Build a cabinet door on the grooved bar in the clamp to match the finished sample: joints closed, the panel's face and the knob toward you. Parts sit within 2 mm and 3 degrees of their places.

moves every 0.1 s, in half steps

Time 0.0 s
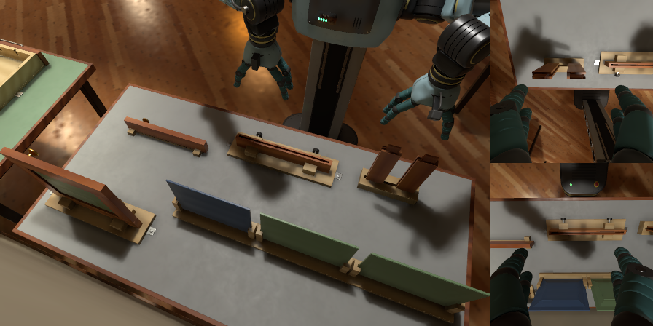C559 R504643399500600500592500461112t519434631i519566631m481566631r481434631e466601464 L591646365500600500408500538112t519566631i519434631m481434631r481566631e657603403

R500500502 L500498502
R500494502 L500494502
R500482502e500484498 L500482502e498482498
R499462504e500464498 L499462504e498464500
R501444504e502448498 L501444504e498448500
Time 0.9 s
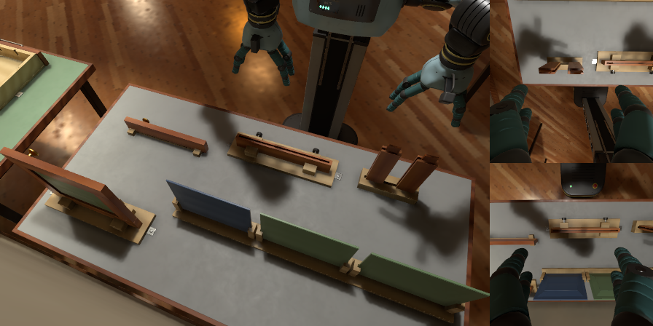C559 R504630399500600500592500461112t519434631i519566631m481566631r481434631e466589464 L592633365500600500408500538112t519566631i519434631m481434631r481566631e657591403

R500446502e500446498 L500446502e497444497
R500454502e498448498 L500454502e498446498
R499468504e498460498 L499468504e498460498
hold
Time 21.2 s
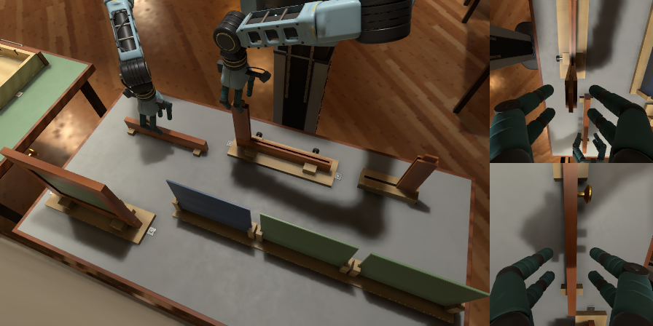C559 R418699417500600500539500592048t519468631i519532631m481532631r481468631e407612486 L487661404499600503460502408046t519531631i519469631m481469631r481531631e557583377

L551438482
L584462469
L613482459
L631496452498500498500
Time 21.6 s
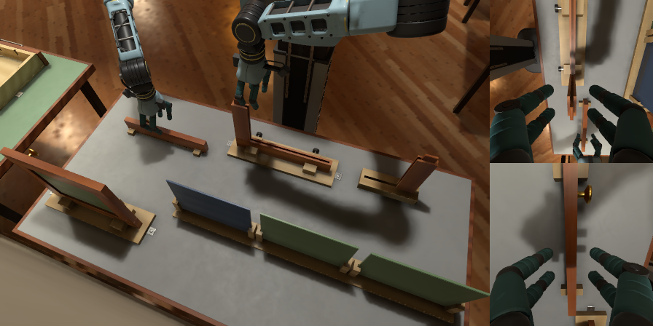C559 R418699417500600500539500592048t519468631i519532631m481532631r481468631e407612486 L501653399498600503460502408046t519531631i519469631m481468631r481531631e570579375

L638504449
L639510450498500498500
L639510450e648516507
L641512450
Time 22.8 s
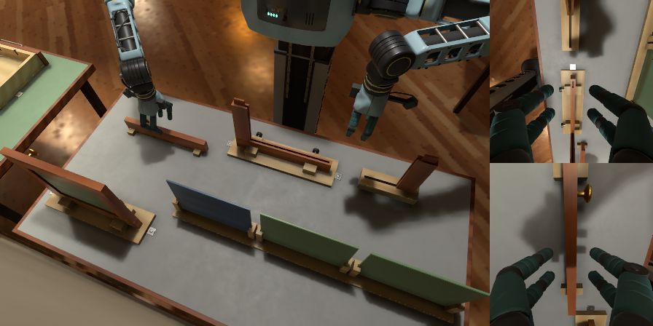C559 R418699417500600500539500592048t519468631i519532631m481532631r481468631e407612486 L567658372498600501461501408046t519531631i519469631m481468631r481531631e639602393

L641512450
L641512450
L641512452497500495500
L641512452
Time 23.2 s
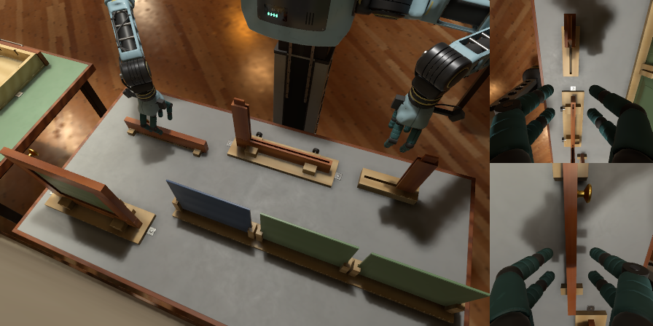C559 R418699417500600500539500592048t519468631i519532631m481532631r481468631e407612486 L586659365498600501461500408046t519531631i519469631m481468631r481531631e648616409

L630518456
L615524461498498498500
L586528471
L555530483
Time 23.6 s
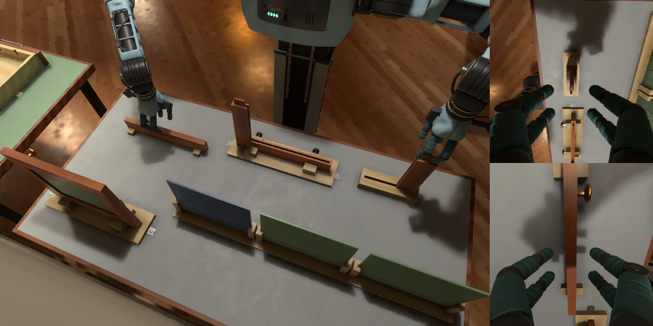C559 R418699417500600500539500592048t519468631i519532631m481532631r481468631e407612486 L605662358498600500461500408046t519531631i519469631m481468631r481531631e650621418

L528526492
L511516498
hold
hold
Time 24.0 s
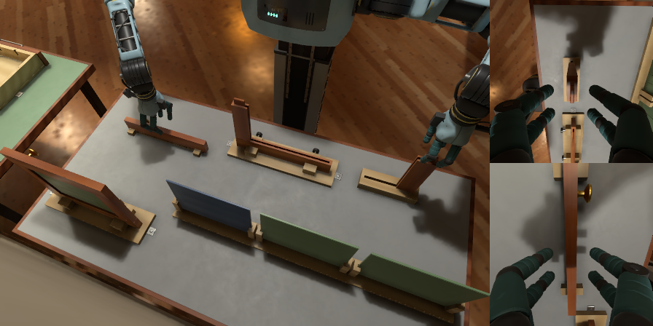C559 R418699417500600500539500592048t519468631i519532631m481532631r481468631e407612486 L608666357499600500461500408046t519531631i519469631m481468631r481531631e651621420

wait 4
L498500502
hold
hold
hold
Lt500499500i500501500m500501500r500499500
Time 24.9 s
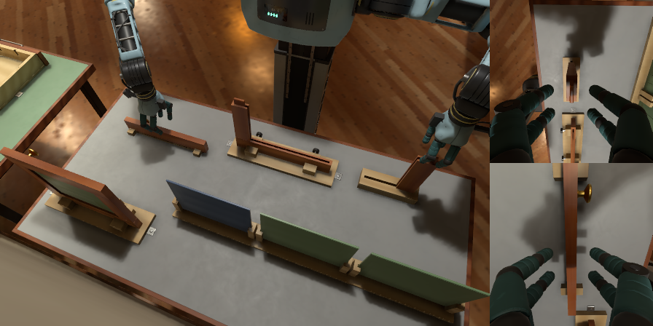C559 R418699417500600500539500592048t519468631i519532631m481532631r481468631e407612486 L608666357499600500461500408046t519531631i519469631m481468631r481531631e651621420

L502510502t500495500i500505500m500505500r500495500
L502524502500500498500
L502542502t500495500i500505500m500505500
L500552500t500495500i500505500m500505500r500495500
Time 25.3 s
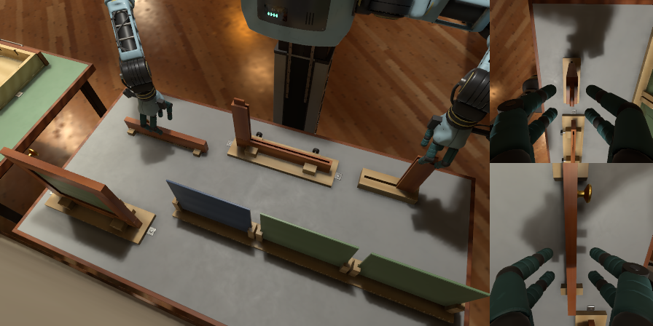C559 R418699417500600500539500592048t519468631i519532631m481532631r481468631e407612486 L608669357500600500461500408037t519526631i519473631m481473631r481527631e651621420

L500556500t500495500i500505500m500505500
L500552500498502500500t500495500i500505500m500505500r500496500
L502540502t500495500i500505500m500505500r500496500
L500526502t500495500i500505500m500505500r500496500
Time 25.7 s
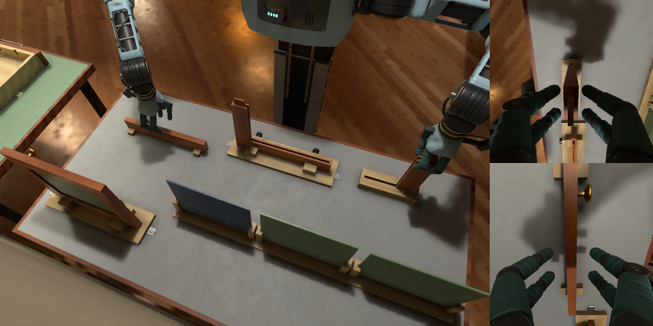C559 R418699417500600500539500592048t519468631i519532631m481532631r481468631e407612486 L608678356500600500461500408026t519521631i519478631m481478631r481523631e651620419

Lt500495500i500505500m500505500r500496500
Lt500495500i500505500m500505500r500496500
Lt500495500i500505500m500505500r500496500
Lt500499500i500505500m500505500r500496500
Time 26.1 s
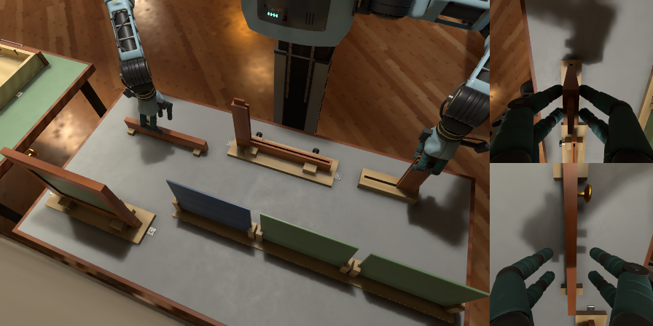C559 R418699417500600500539500592048t519468631i519532631m481532631r481468631e407612486 L608679356500600500461500408016t519515631i519483631m481483631r481518631e651620419

Lt500501500i500499500m500500499r500496500
L502500502i500499500m500499500r500499501
Lt500485494i500520491m500519491r500482492
Lt500473486i500538477m500537478r500465479
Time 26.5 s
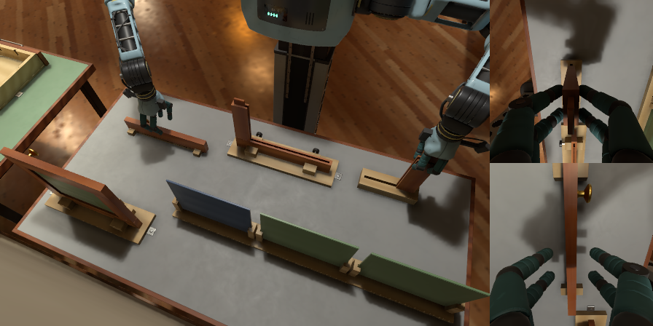C559 R418699417500600500539500592048t519468631i519532631m481532631r481468631e407612486 L608680356500600500461500408014t519514631i519484631m481485631r481515631e651620420

L500492502t500466478i500547463m500546463r500456464
L500480502t500468479m500545464r500457465
L497462503r500457466e498508500
L493442505t500469480
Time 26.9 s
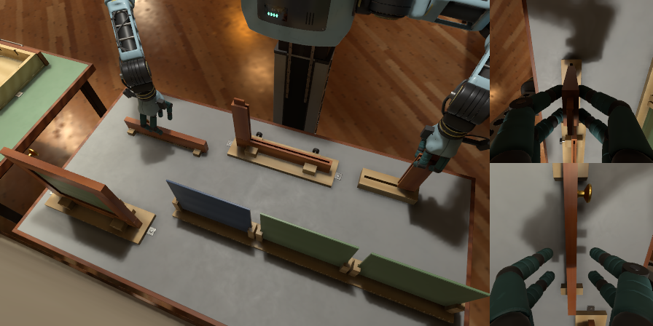C559 R418699417500600500539500592048t519468631i519532631m481532631r481468631e407612486 L608677356500600500461500408012t519513630i519485631m481486630r481514630e651620420

L475432511
L446434523
L415446535
L391458542
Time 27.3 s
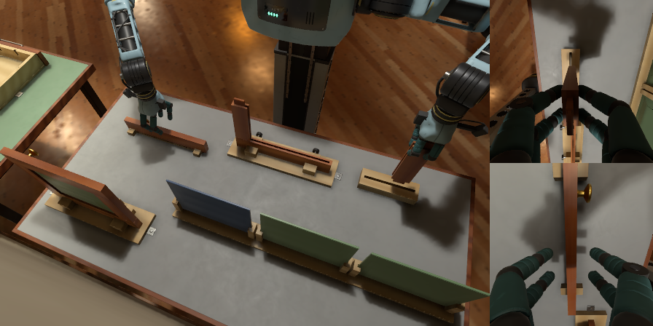C559 R418699417500600500539500592048t519468631i519532631m481532631r481468631e407612486 L598666360500600499461499408012t519513630i519485631m481486630r481514630e650619417

L375468547
L369472550
L368474554502498502500
L368476554
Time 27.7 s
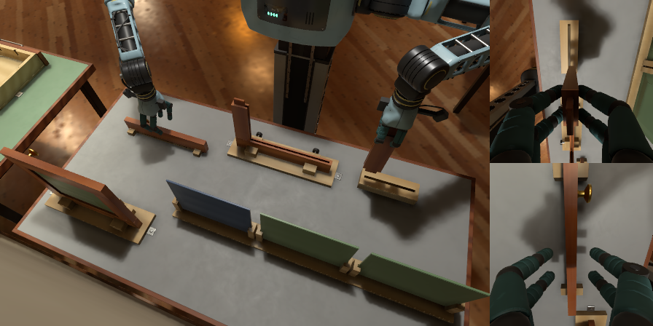C559 R418699417500600500539500592048t519468631i519532631m481532631r481468631e407612486 L578661367501600499461500408012t519513630i519485631m481486630r481514630e646612404

L368476554e432426398
L368478554
L379484550
L397494543
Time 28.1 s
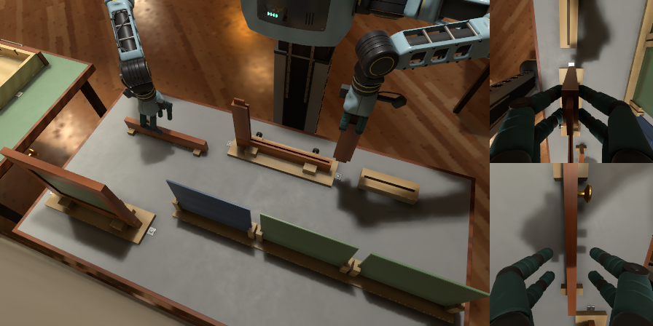C559 R418699417500600500539500592048t519468631i519532631m481532631r481468631e407612486 L557658375501600499461500408012t519513630i519485631m481486630r481514630e634599388

L424506533
L454518523
L479520512
L492514507
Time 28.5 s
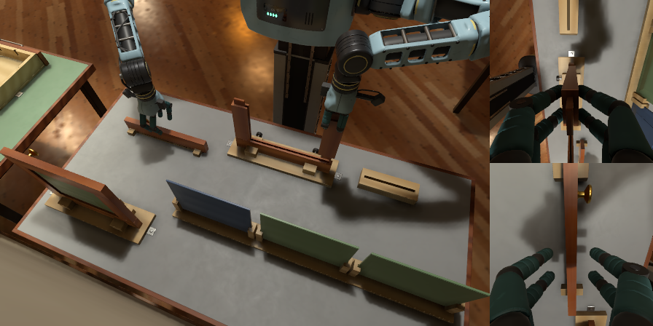C559 R418699417500600500539500592048t519468631i519532631m481532631r481468631e407612486 L549661378501600500461500408012t519513630i519485631m481486630r481514630e625595381

hold
hold
hold
hold
L502506498502502498500
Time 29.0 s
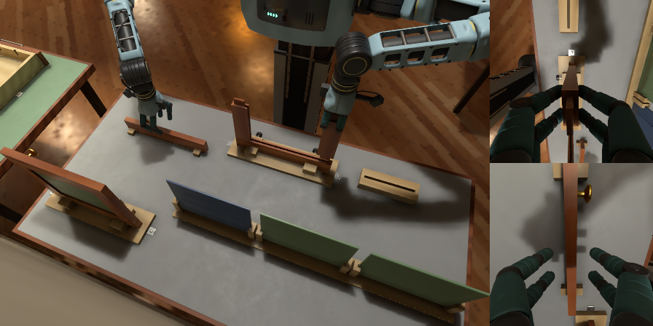C559 R418699417500600500539500592048t519468631i519532631m481532631r481468631e407612486 L549661378500600500461500408012t519513630i519485631m481486630r481514630e625595380

L503512497505506497500
L502516498
L502514500
hold
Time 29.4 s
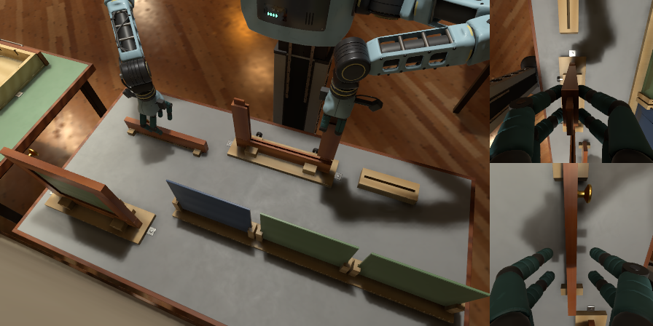C559 R418699417500600500539500592048t519468631i519532631m481532631r481468631e407612486 L549663378501600502459502409012t519513630i519485631m481486630r481514630e624596380

hold
hold
hold
L500502502
L500504502
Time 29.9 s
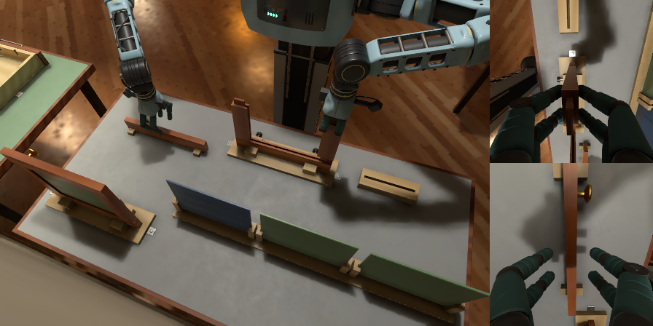C559 R418699417500600500539500592048t519468631i519532631m481532631r481468631e407612486 L549664378501600502459502409012t519513630i519485631m481486630r481514630e624596380

L500508502t499470481i500546463r500458467
L500510502
L502512502
L502514502
